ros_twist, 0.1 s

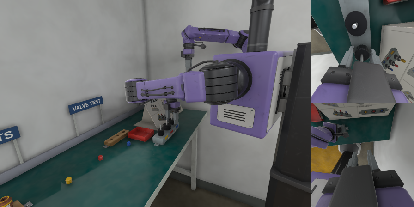R 460 -181 348, 0 0 -100, 39 -92 0, 31. L 456 -6 57, 0 0 -100, 100 -2 0, 50. Base. Camera -122 651 419, 71 -65 -27, -68 -73 -5

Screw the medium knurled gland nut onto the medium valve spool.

right_twist: {linear: {x: 0.000, y: 0.000, z: 0.000}, angular: {x: 0.00, y: 0.00, z: 0.00}}
right_gripper: {position: 0.031}
left_twist: {linear: {x: 0.001, y: 0.001, z: -0.011}, angular: {x: 0.00, y: 0.00, z: 2.20}}
left_gripper: {position: 0.055}
cmd_vel: {linear: {x: 0.000, y: 0.000}, angular: {z: 0.00}}
